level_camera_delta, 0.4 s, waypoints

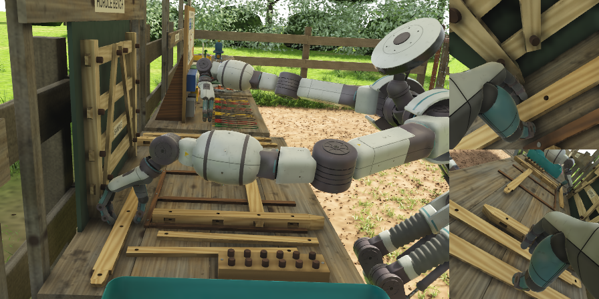R -59 472 2122, 1 100 0, 3 0 -100, 54, tips 22 20 153, 30 95 155, 5 95 155. L -260 567 1156, -3 100 0, 100 3 1, 51, tips 21 -23 153, 30 -94 154, 6 -94 154. Base. Camera 588, 1 29 96, 100 -5 0

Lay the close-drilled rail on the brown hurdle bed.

R500500500500500500501t500500500i500500500m500500500 L500502500500500500497t500497501i500503500m500503500 B500499500
